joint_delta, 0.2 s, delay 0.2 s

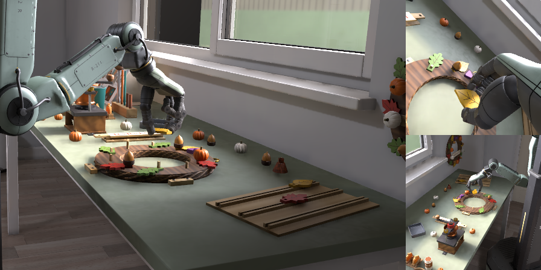R joints -68 -11 132 -8 -84 10, 233 366 107, 1 0 -100, 55 84 0, 36, tips 20 29 148, 31 85 150, 8 84 149, -13 52 68. Torso joints 647. Base. Camera 743 -936 380, -28 94 -20, 95 30 5

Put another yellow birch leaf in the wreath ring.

R419376581580548397485t500513497i499492498m500493499r500500500 B500500500
